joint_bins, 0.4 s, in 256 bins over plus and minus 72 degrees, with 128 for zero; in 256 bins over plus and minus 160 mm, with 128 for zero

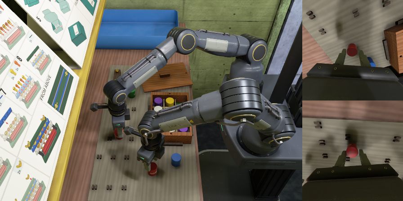R joints -25 78 7 41 -26 73 30, 598 88 59, 0 0 -100, 14 -99 0, 41. L joints 11 34 9 102 -34 49 -9, 468 250 80, 0 0 -100, -50 -87 0, 41. Torso joints 509. Base. Camera 453 840 1050, 2 -68 -73, -100 -2 0

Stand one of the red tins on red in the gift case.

128 128 128 128 128 128 128 2 128 128 128 128 128 128 128 95 128 128 128 128
